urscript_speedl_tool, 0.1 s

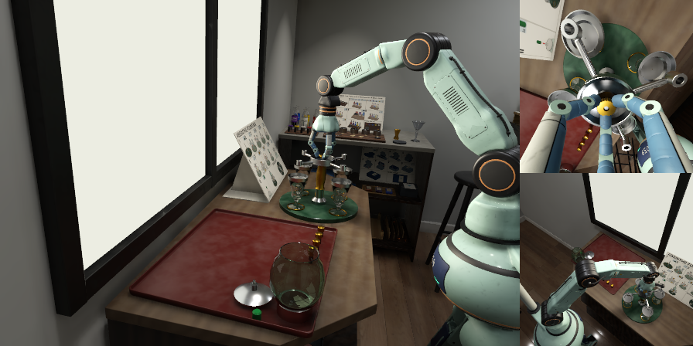R 249 353 1345, -1 100 1, 94 1 -35, 20, tips 0 -18 146, 15 9 146, -17 9 146. Base. Camera 562, 1 31 95, 100 -4 0

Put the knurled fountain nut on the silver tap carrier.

speedl(in_tool([0.000, 0.000, 0.000, -0.03, -0.01, 0.82]), a=5)
rq_move(245)
set_thumb([0.000, 0.000, 0.000])
set_index([0.000, 0.000, 0.000])
set_middle([0.000, 0.000, 0.000])
set_base([0.000, 0.000, 0.00])
